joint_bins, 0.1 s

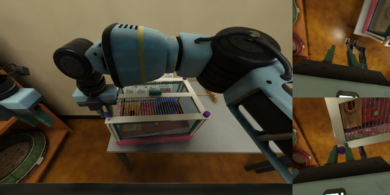R joints 129 -10 -92 81 106 -87 86, 391 148 1054, 1 2 -100, 9 -100 -2, 21. L joints 120 75 -74 132 107 -106 59, 338 330 1082, 0 0 -100, 0 -100 0, 38. Torso joints 440. Base. Head 0 45. Camera 176 0 1355, 71 0 -71, 0 -100 0

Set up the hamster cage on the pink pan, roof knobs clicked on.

129 140 128 142 130 129 130 0 126 127 127 128 127 129 128 87 130 128 128 128 128 128
